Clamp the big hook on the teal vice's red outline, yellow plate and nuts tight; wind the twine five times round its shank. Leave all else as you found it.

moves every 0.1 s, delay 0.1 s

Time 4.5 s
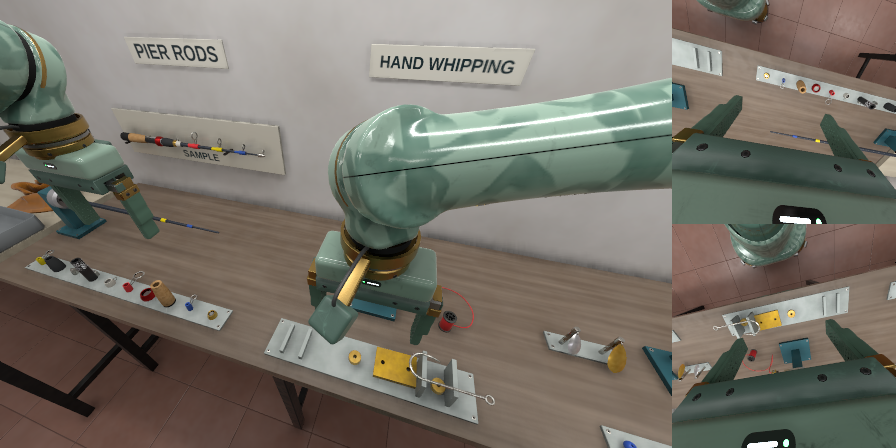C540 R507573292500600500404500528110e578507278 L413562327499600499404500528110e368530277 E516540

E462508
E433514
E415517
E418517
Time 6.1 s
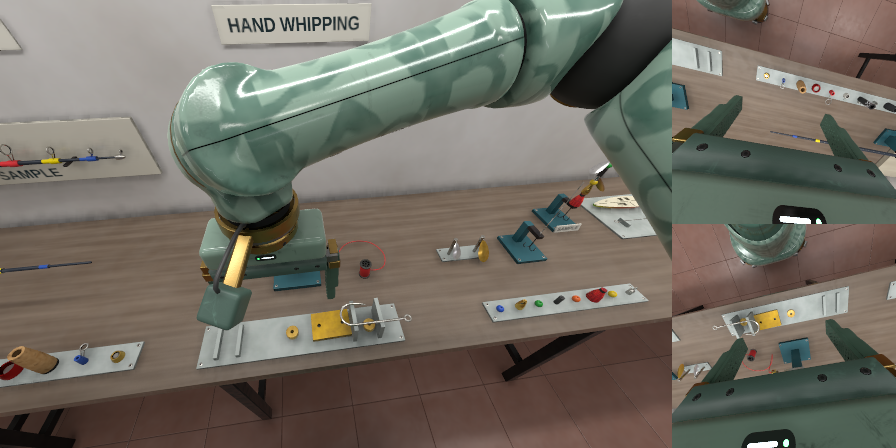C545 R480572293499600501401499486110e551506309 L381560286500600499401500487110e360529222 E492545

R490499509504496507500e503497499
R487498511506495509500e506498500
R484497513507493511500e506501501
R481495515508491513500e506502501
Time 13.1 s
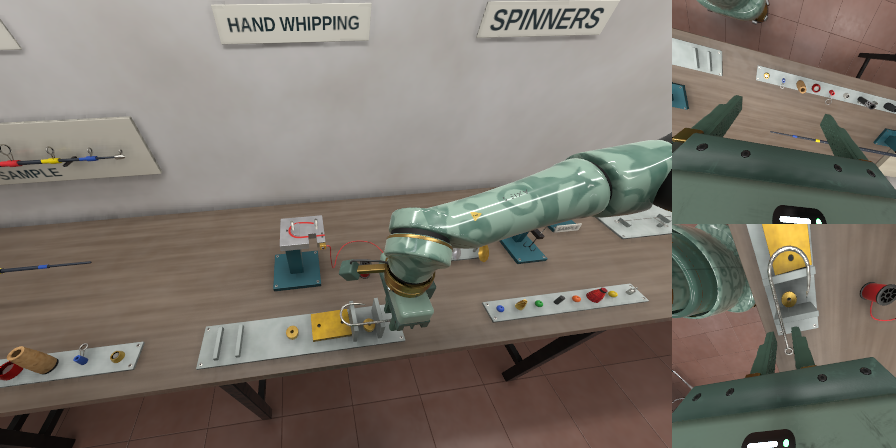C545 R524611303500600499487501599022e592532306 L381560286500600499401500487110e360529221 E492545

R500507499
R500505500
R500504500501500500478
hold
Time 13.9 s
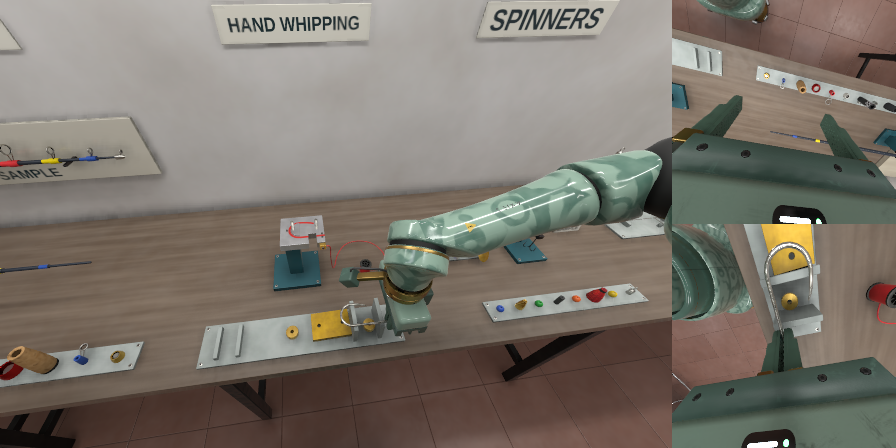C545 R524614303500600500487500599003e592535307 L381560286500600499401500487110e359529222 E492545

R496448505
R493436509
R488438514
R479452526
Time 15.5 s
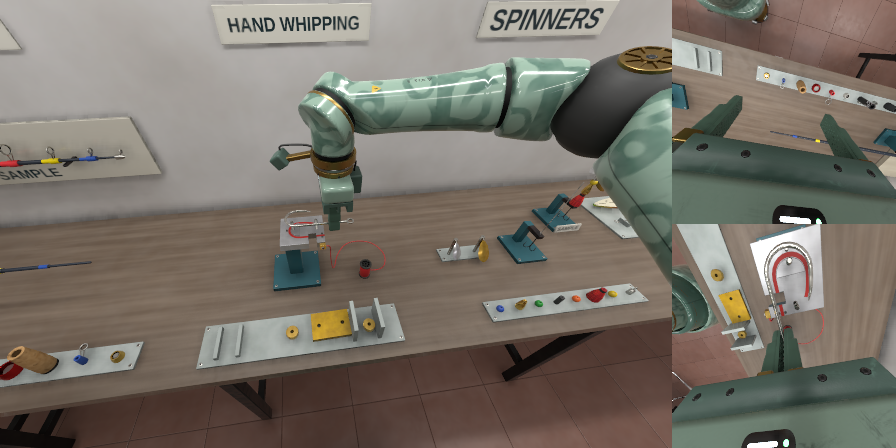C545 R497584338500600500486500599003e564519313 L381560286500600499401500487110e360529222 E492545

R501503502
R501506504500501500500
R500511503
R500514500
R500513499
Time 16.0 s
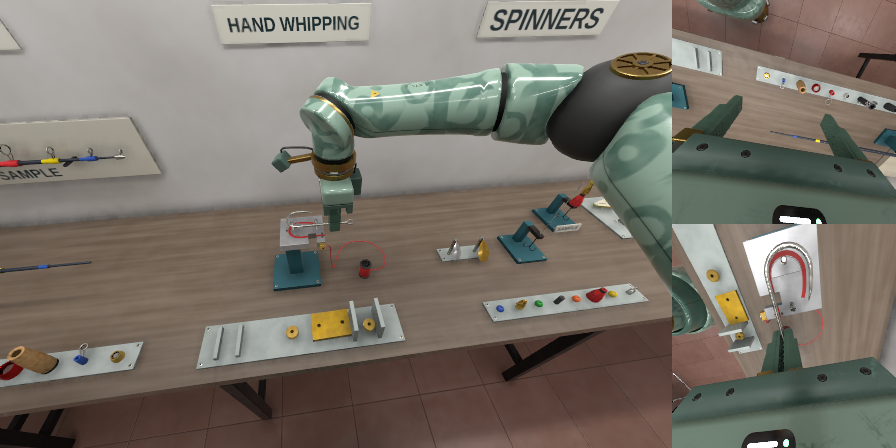C545 R497587339500600500487500599003e564521313 L381560286500600499401500487110e360529222 E492545

R501509499
R500507499
R500505500
R500503500
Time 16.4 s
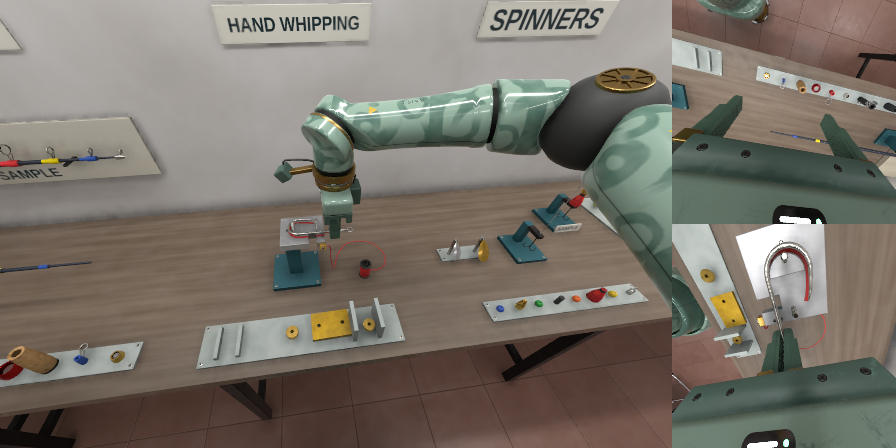C545 R497592339500600500487500599003e564524314 L381560286500600499401500487110e360529222 E492545

R501502500
R501503500
R500503500
hold
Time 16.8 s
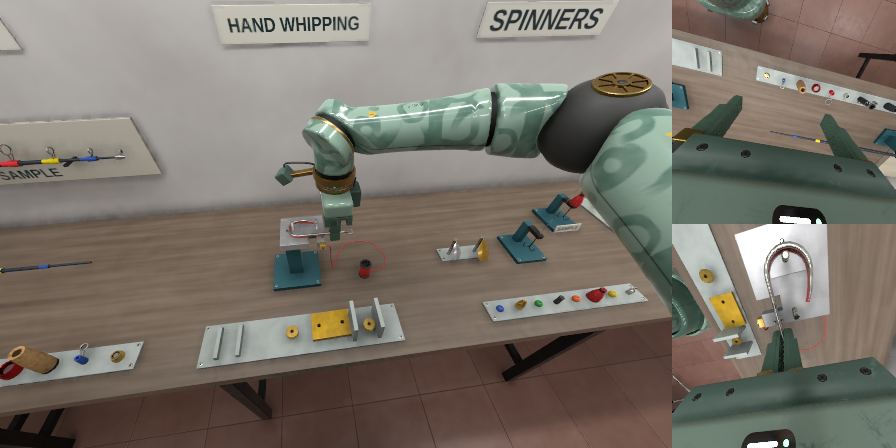C545 R497593339500600500487500599003e564525314 L381560286500600499401500487110e359529222 E492545

hold
hold
R500500500
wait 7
R500500500500500500513
hold
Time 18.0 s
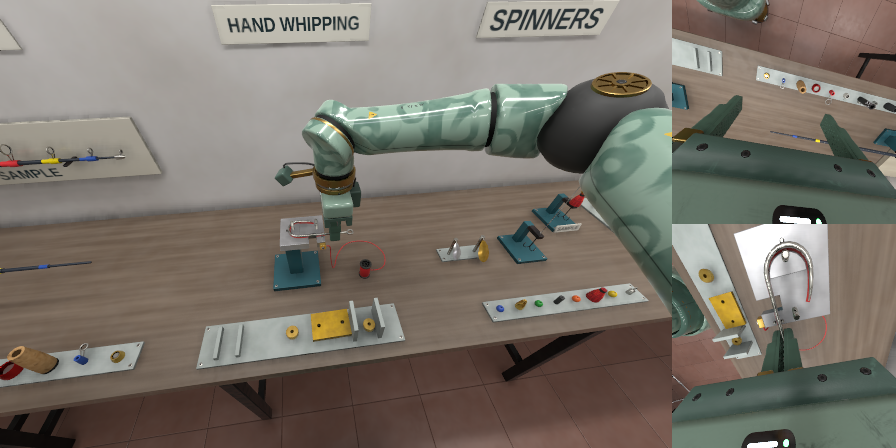C545 R497593339500600500487500599003e564525314 L381560286500600499401500487110e359529222 E492545

hold
R500499499
R500496499
R500486500
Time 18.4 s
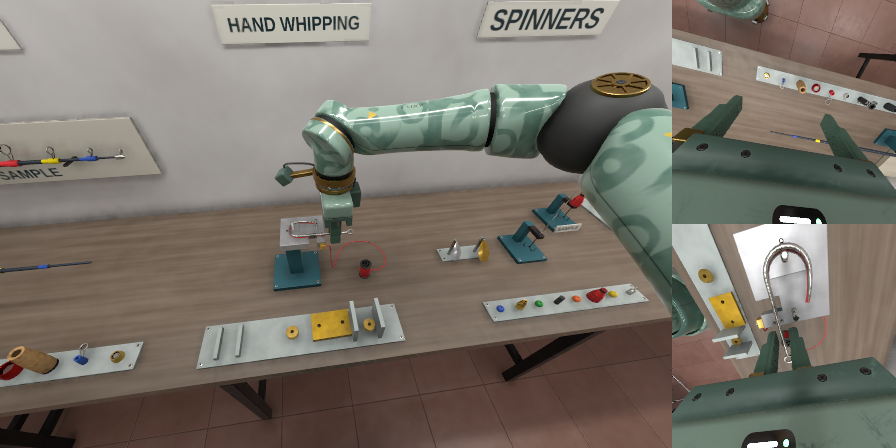C545 R497593339500600500487500599016e564525314 L381560286500600499401500487110e360529222 E492545

R500477497500500500520
R499474482
R497478466500499499540
R496491454500498499528
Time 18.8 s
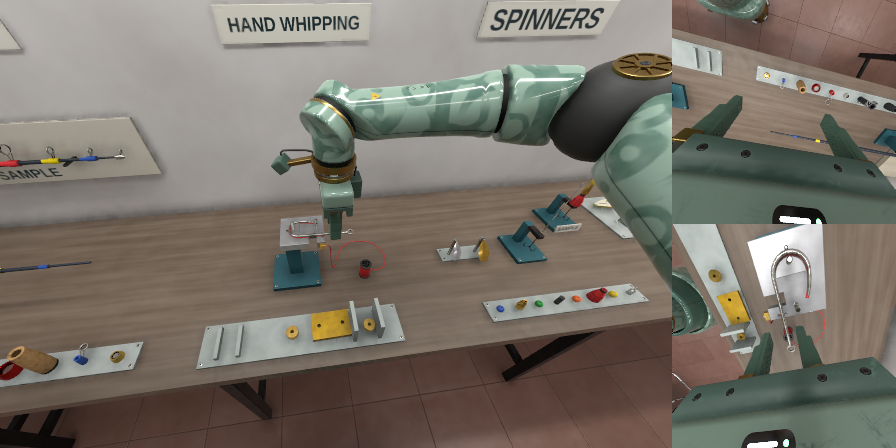C545 R497585336500600500487500599036e565520313 L381560286500600499401500487110e360529221 E492545

R496506449500498500515
R497523452499498500500
R497535459
R498545468499499500500
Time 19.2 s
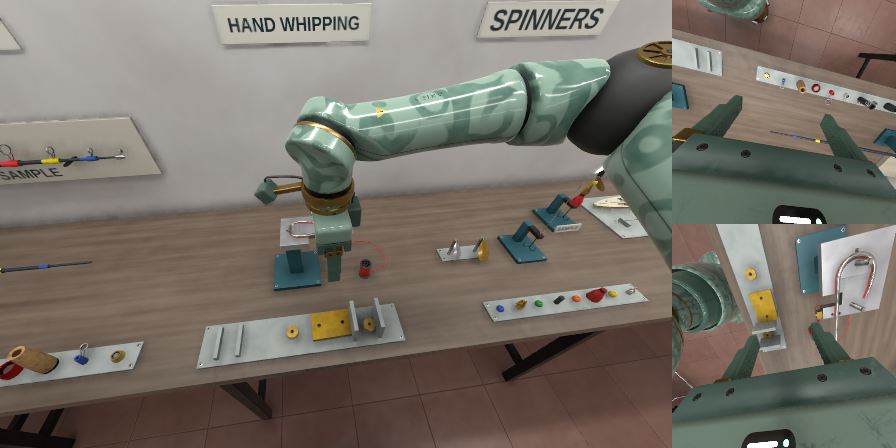C545 R495587317501600501484499599073e566519313 L381560286500600499401500487110e360529222 E492545

R499549477
R500548486
R500541494500500500503
R500528498
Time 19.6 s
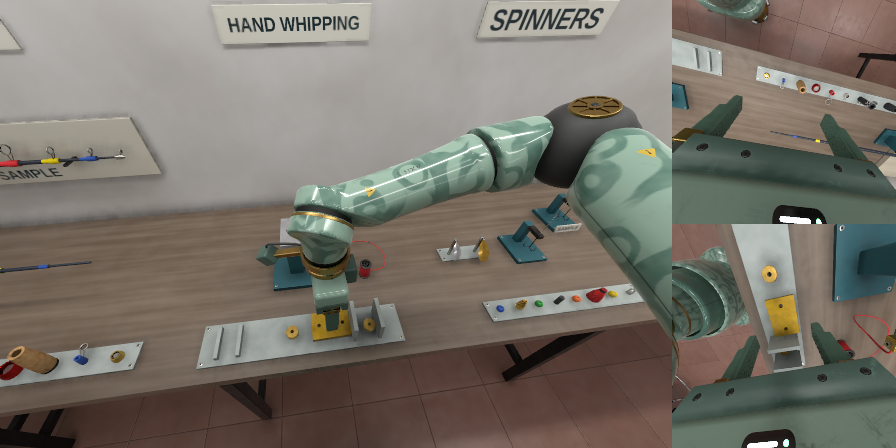C545 R494607306501600500483500599073e563531315 L381560286500600499401500487110e360529222 E492545

R500516499
R500507500
hold
R501500500
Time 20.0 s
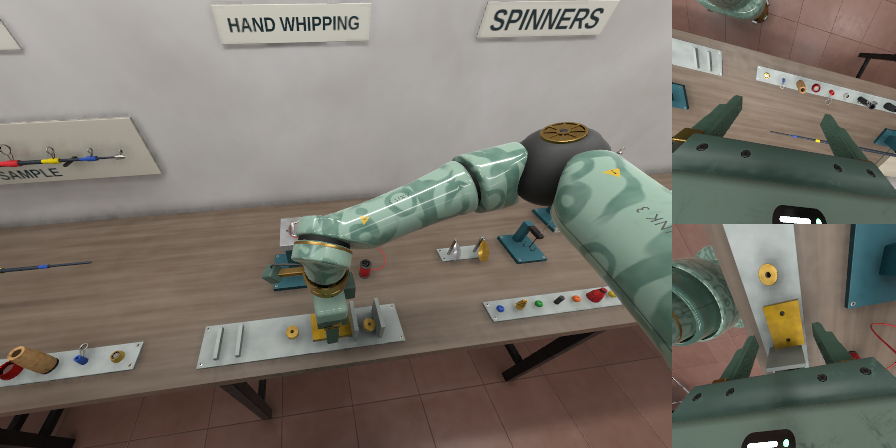C545 R494615306501600500483500599076e562537315 L381560286500600499401500487110e360529222 E492545

hold
hold
R500501499500500500490
R501509500500501500500
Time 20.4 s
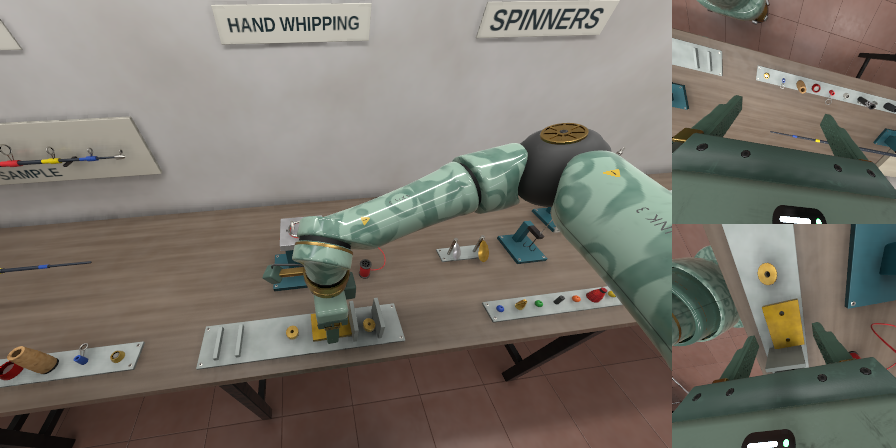C545 R494616306501600500483500599076e562537315 L381560286500600499401500487110e360529222 E492545

R502517501500501501500
R502518500500501501500
R501513500
R501509499
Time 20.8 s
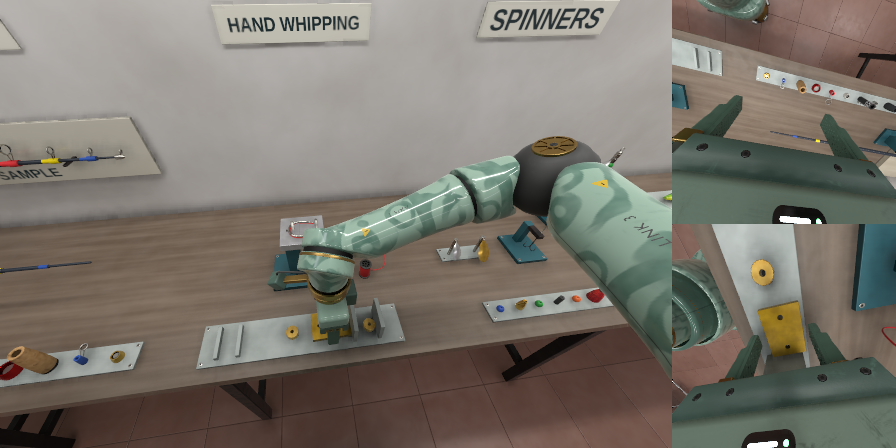C545 R495622306500600500485500599066e562541315 L381560286500600499401500487110e359529222 E492545

R501507500
R500505500
R500503500500500500460
R500501499500500500460
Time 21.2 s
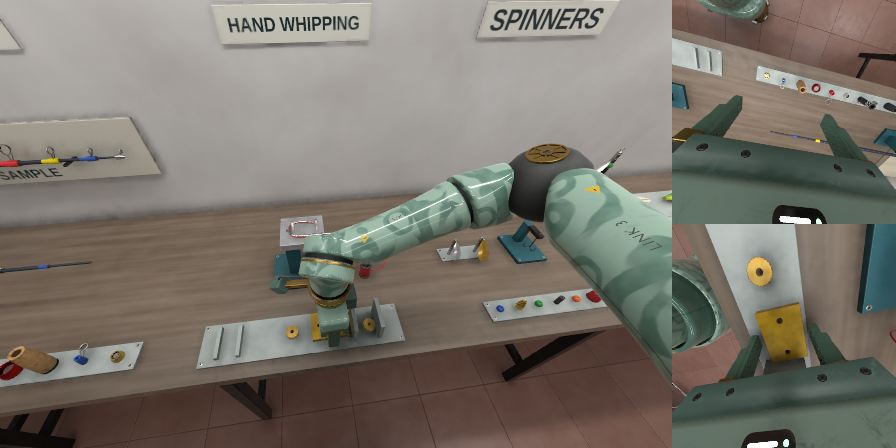C545 R495625306500600500485500599066e562543314 L381560286500600499401500487110e359529222 E492545

R500500499500500500460
R500500499500500500490
R500496500500500500490
R500475500500500500490
R500452501
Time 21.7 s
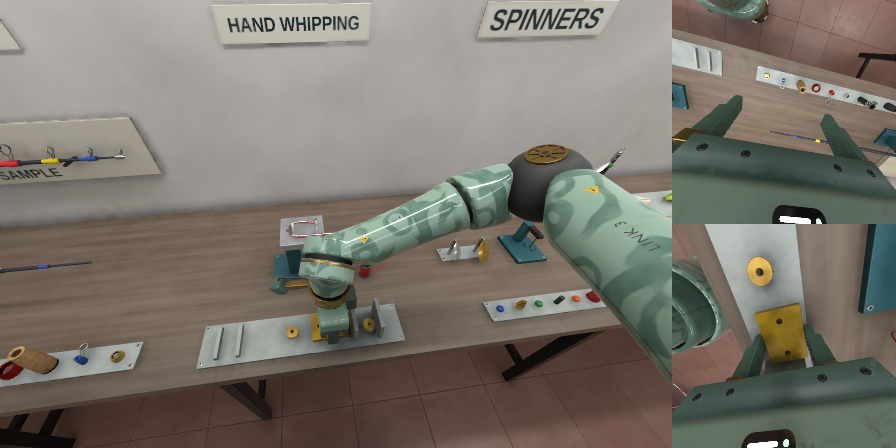C545 R495625306500600500485500599053e562543314 L381560286500600499401500487110e360529222 E492545

R499440503
R498440506
R496440510500501500500
R494442515500502500500
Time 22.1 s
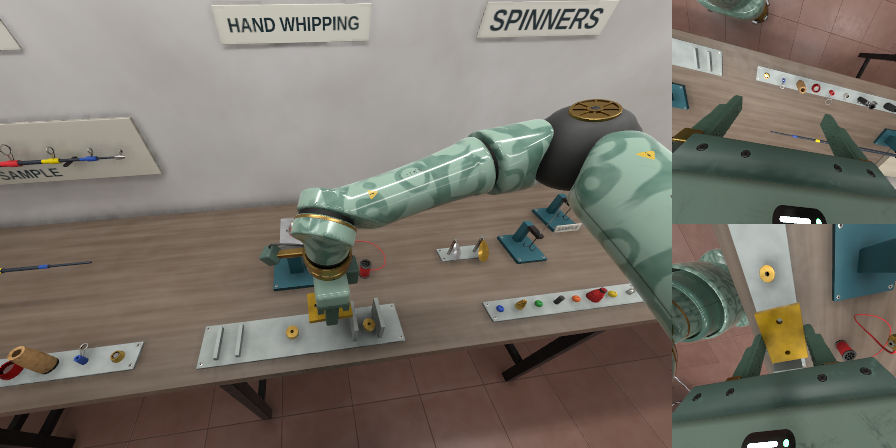C545 R494602308500600500485500599053e564529314 L381560286500600499401500487110e360529222 E492545

R490450524
R486460534500501500500
R482477545500501500500
R481494551
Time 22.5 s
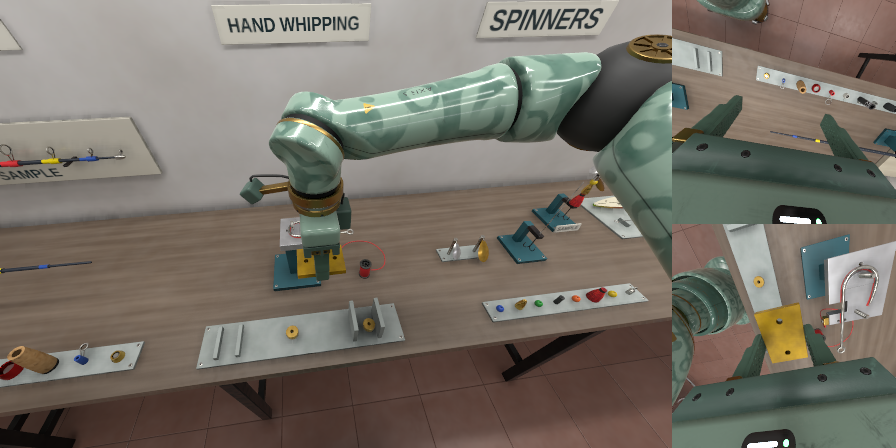C545 R490580320500600500487500599053e560516312 L381560286500600499401500487110e360529222 E492545

R482504548
R485506539
R490505527
R495504516
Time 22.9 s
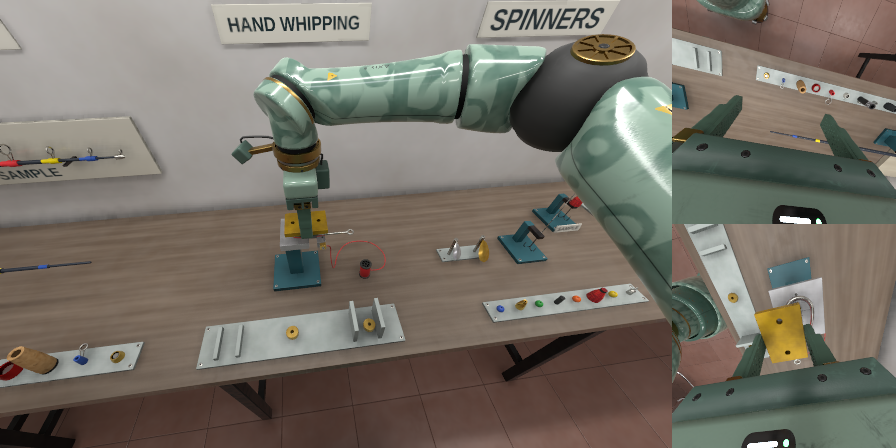C545 R483581337500600499487501599053e551518312 L381560286500600499401499487110e360529221 E492545

R498502509
R499501505
hold
hold
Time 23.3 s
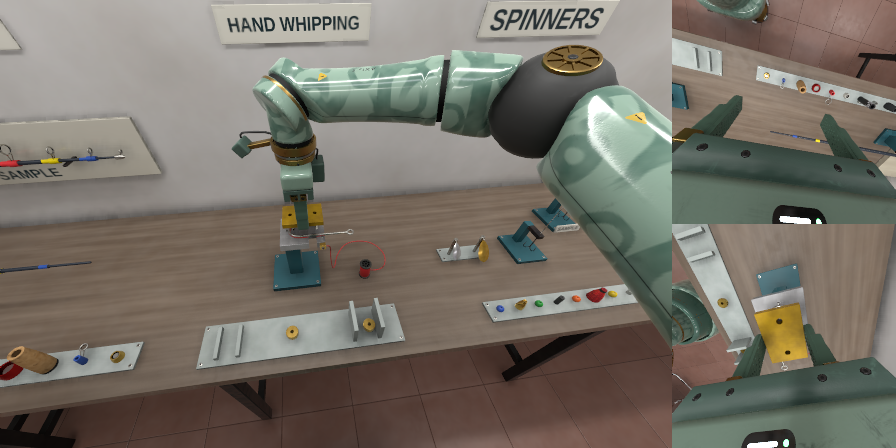C545 R481582342500600500487500599053e547519312 L381560286500600499401500487110e360529222 E492545

hold
hold
R501501500
R501502500
hold
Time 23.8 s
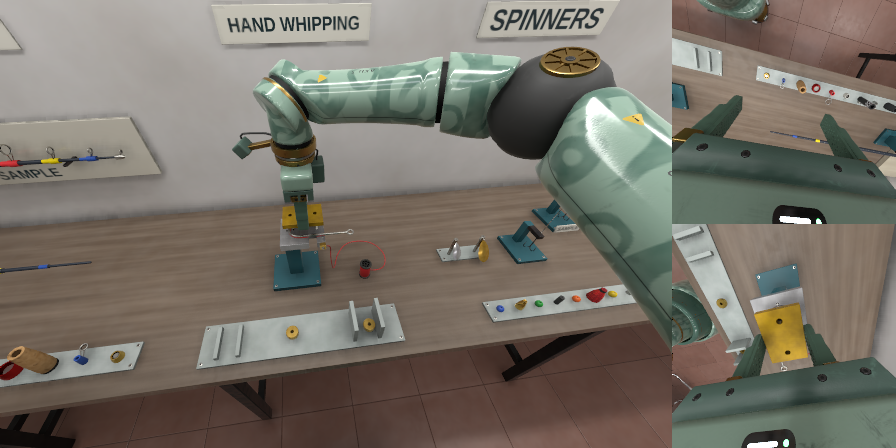C545 R482582342500600500487500599053e547519312 L381560286500600499401500487110e360529222 E492545

R500502499
R500504499
R500505499
R500505500
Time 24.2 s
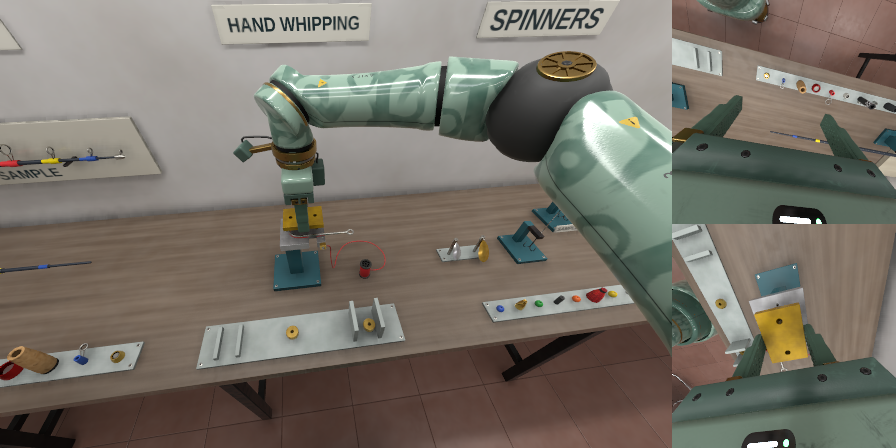C545 R481584342500600500487500599053e547520313 L381560286500600499401500487110e360529222 E492545

R500499500
hold
hold
hold
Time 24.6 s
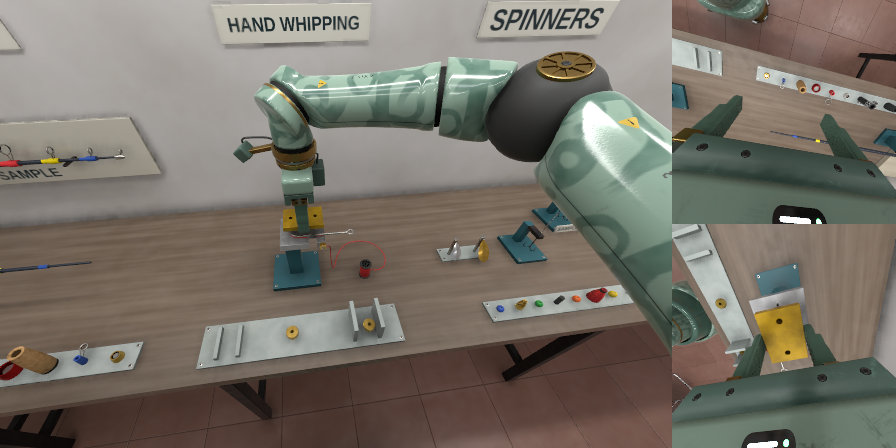C545 R482584342500600500487500599053e547520313 L381560286500600499401500487110e360529222 E492545

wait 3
R500500500
R500501501
R500502501
R499502500
R499502500
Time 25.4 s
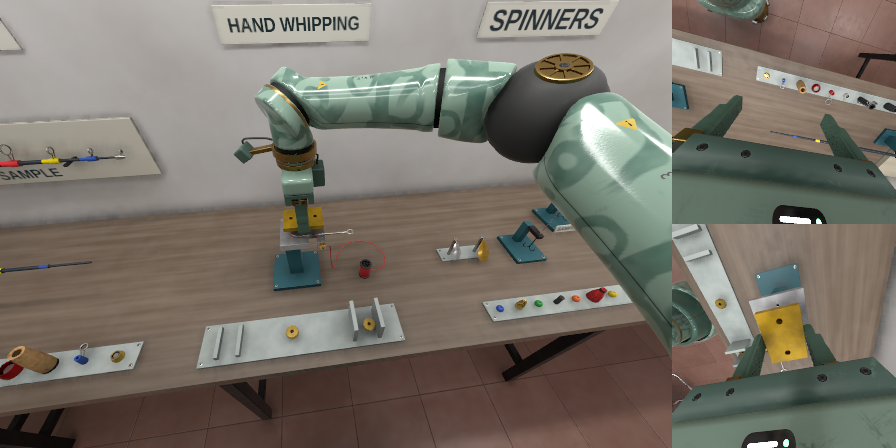C545 R481584342500600499487501599053e547521313 L381560286500600499401500487110e359529222 E492545

R499501499
R500500499
R500500499
R501501499
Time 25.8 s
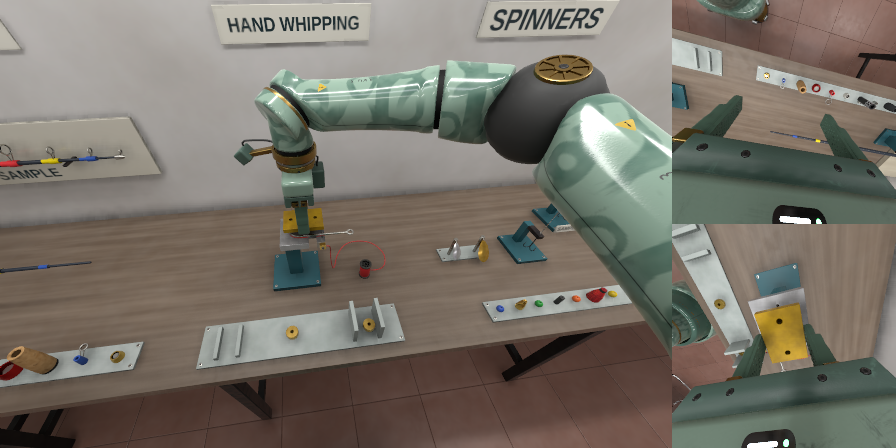C545 R482585342500600500487500599053e547521313 L381560286500600499401500487110e360529222 E492545

R501501500
R501501501
R500502501
R500502501
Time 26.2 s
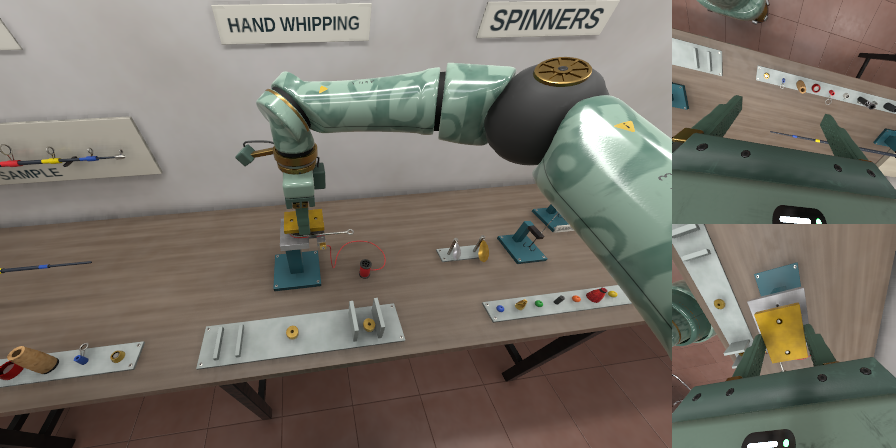C545 R482586342500600500487500599053e548521313 L381560286500600499401500487110e360529222 E492545

R499502501
hold
R500500500
R500500500
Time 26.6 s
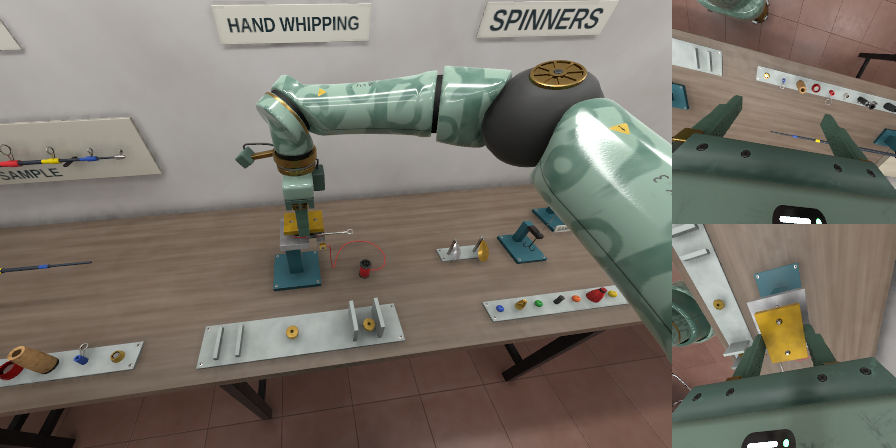C545 R481586342500600499487501599053e547522313 L381560286500600499401500487110e359529222 E492545

R500501500
hold
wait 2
R500500500
R500501500
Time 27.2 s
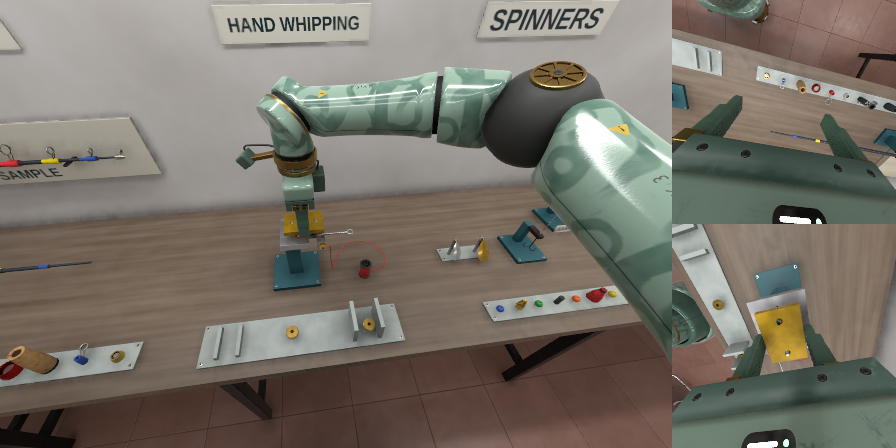C545 R481587342500600500487500599053e547522313 L381560286500600499401500487110e360529222 E492545

hold
R500502500
R500503500
R500504500
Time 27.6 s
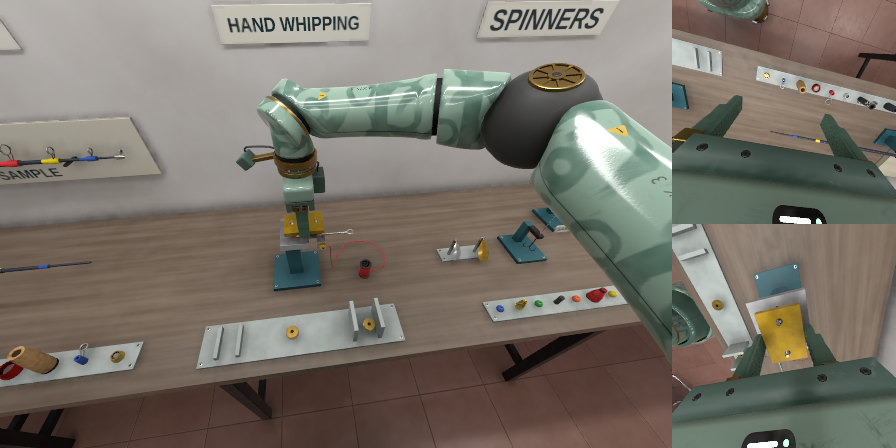C545 R481588342500600500487500599053e547523313 L381560286500600499401500487110e360529222 E492545

R500504500
R500505500
R500505500
R500499500
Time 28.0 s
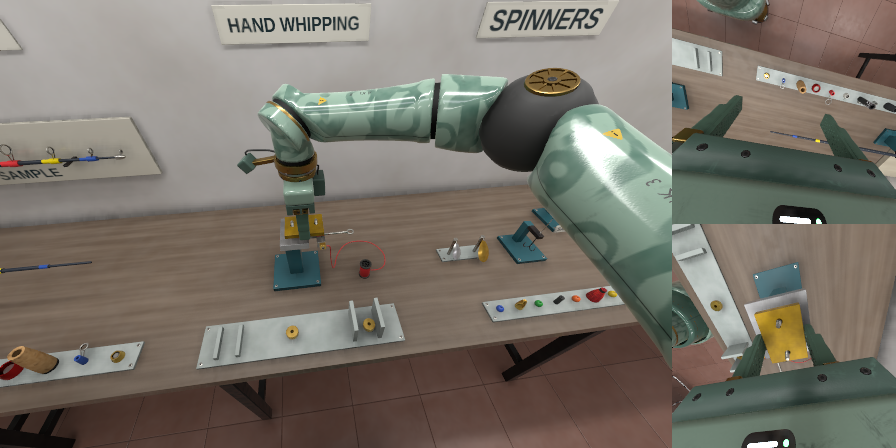C545 R481589342500600500487500599053e547524314 L381560286500600499401500487110e359529222 E492545

hold
hold
hold
hold
hold
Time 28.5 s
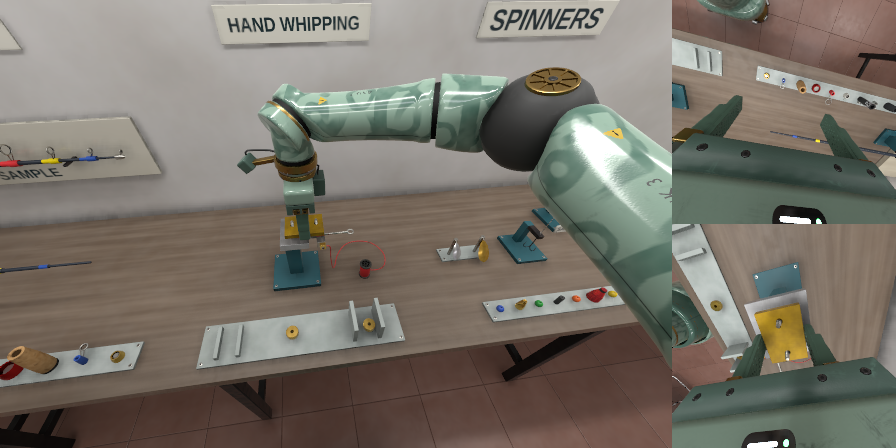C545 R481589342500600500487500599053e547523313 L381560286500600499401500487110e360529222 E492545

R500500500500500500511
hold
hold
R501499499
R501498499
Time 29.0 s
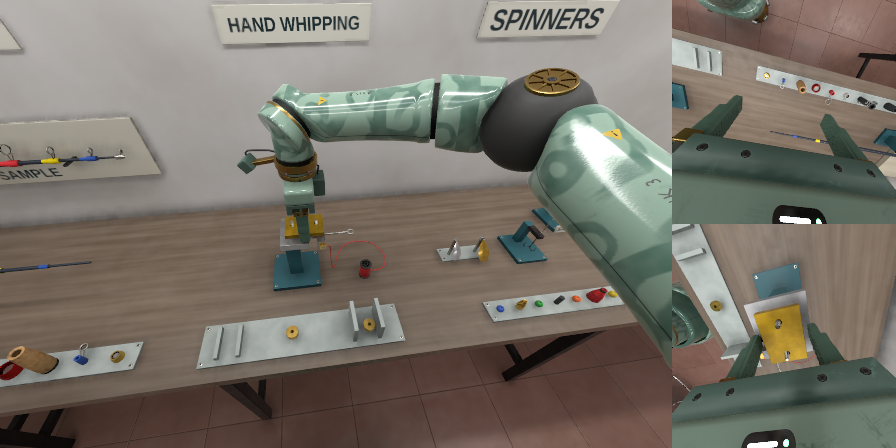C545 R481589342500600500487500599064e547523313 L381560286500600499401500487110e360529222 E492545

R500488499
R500477497500500500493
R498475480
R495481460500500500493
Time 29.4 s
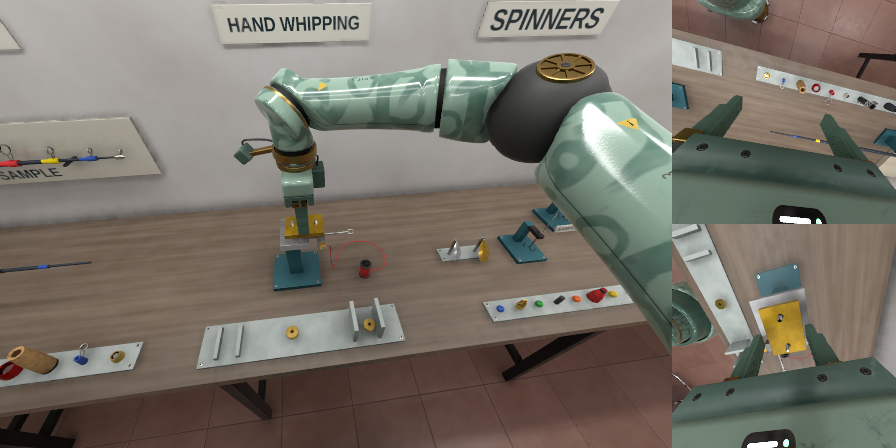C545 R482583341500600500488500599057e548521313 L381560286500600499401500487110e360529222 E492545

R494490446
R493498441500500500494
R494511442
R495524447
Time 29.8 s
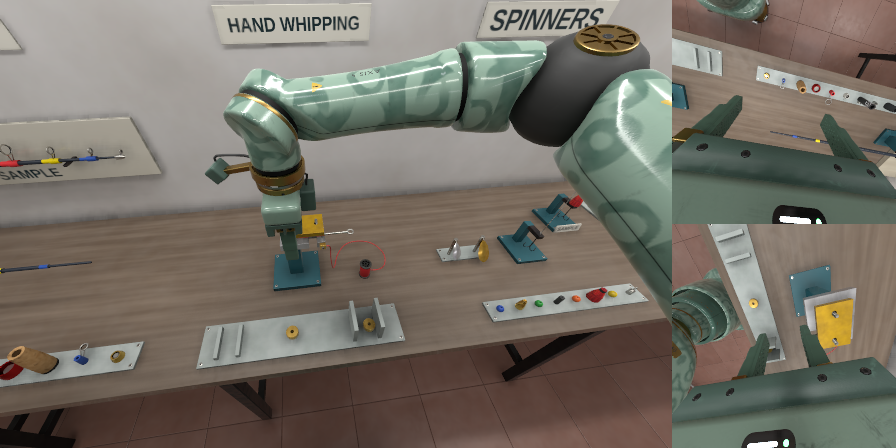C545 R479580319500600501487499599044e551516312 L381560286500600499401500487110e360529222 E492545

R496539459
R497550472
R499552484
R500548491500500500497
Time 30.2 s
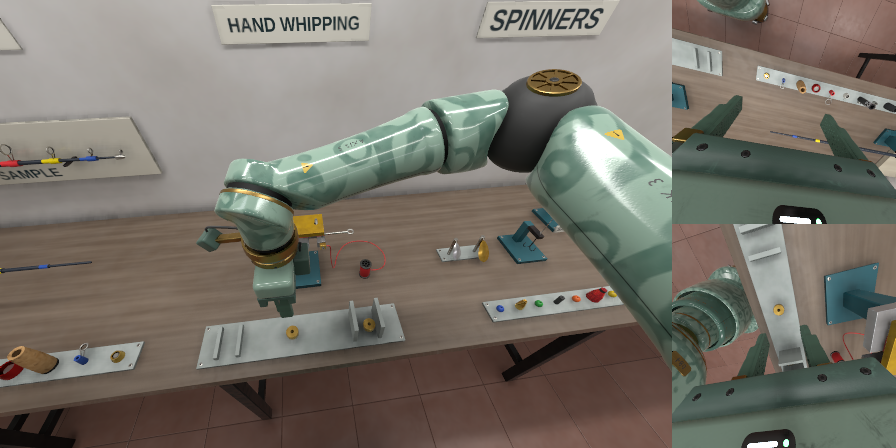C545 R477598304500600500487500599044e547524313 L381560286500600499401500487110e360529222 E492545

R500534496500500500497
R500520497
R500509499
hold
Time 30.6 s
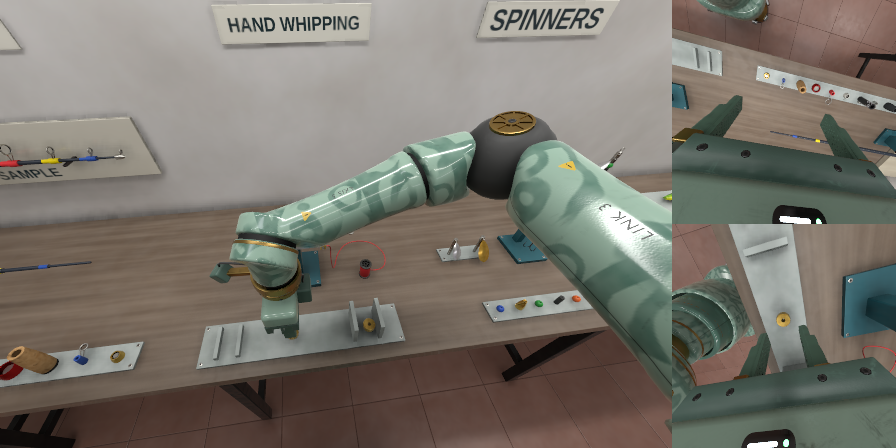C545 R477611302500600500488500599041e545533314 L381560286500600499401500487110e360529222 E492545

R500500500
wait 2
R499515499500500500497
R498528499
R498528500
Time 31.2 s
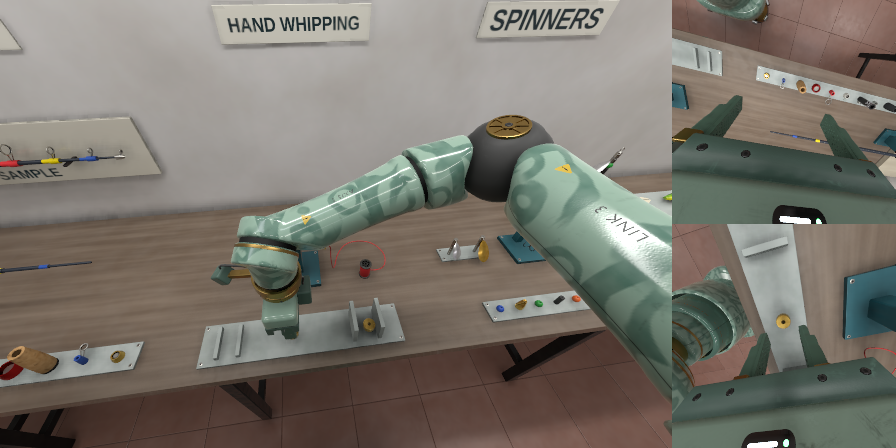C545 R476615302500600500487500599038e543538314 L381560286500600499401500487110e359529222 E492545

R499519500
R500512499
R500509499
R500506500
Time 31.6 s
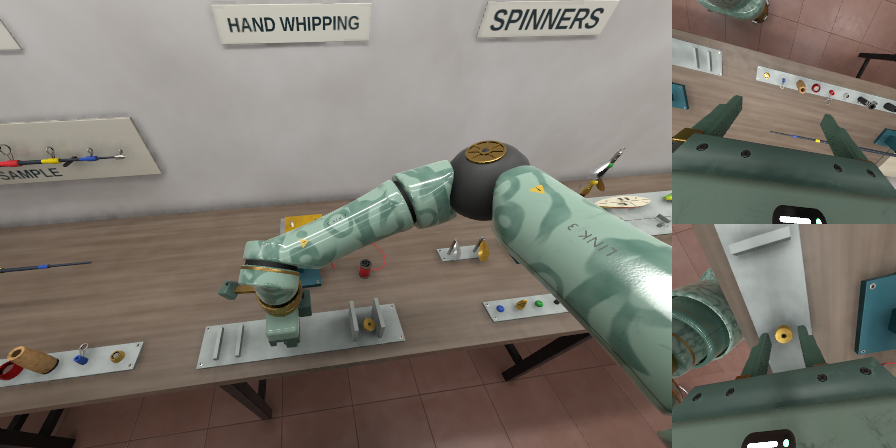C545 R476623302500600500488500599038e543541313 L381560286500600499401500487110e360529222 E492545

R500504500500500500462
hold
hold
hold
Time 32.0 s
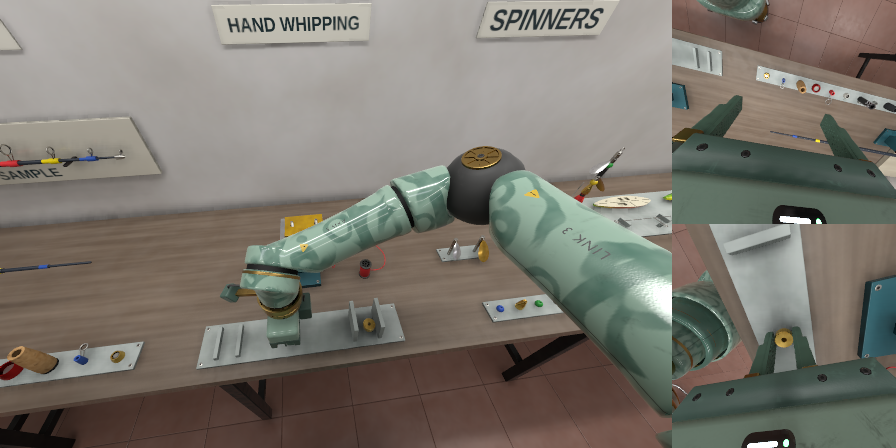C545 R476624302500600500488500599024e542543313 L381560286500600499401500487110e360529222 E492545

R501496499
R500474500
R500449501500497500500
R500438504500485500500
R500439508500471500500e506459498
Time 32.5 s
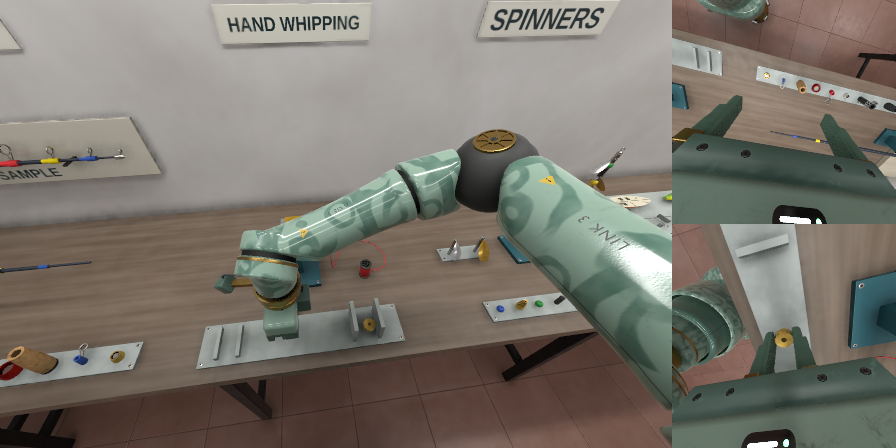C545 R476614302500600500486500599024e544536314 L381560286500600499401500487110e360529221 E492545

R499443511499459500500e506461496
R499446514499452500500e504463494
R500452517500449500500e503467493
R500460521500448500500
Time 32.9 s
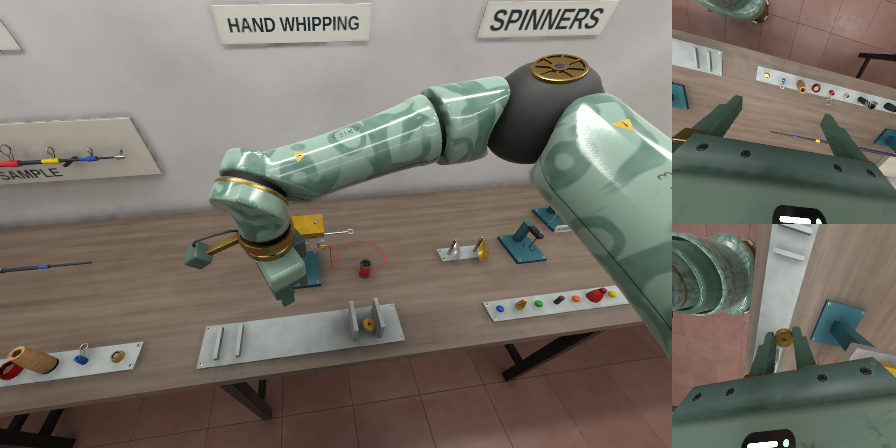C545 R476590307500600500437500577024e546519312 L381561286500600499401500487110e360529222 E492545

R500475529500448500500
R500489537500448500500
R500497541501448500500
R500500543501450500500
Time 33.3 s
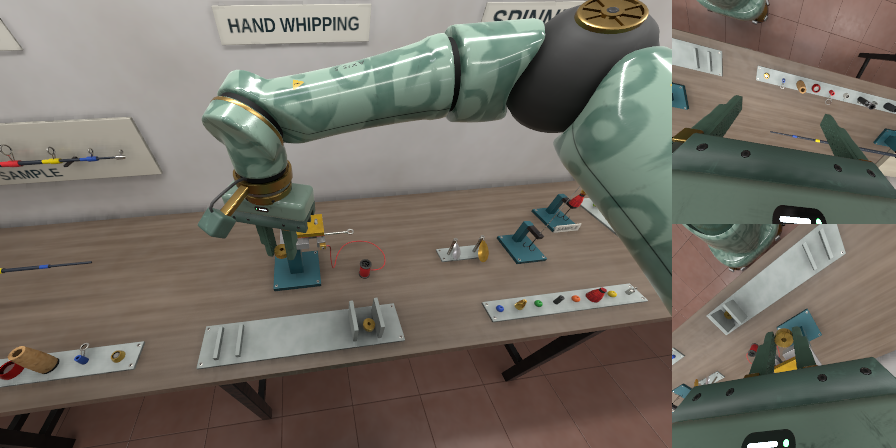C545 R476579319500600499401500513024e547511310 L381561286500600499401500487110e360529222 E492545

R500504541501463500500
R500507537501477500500
R500506528501487500500
R500504518501492500500
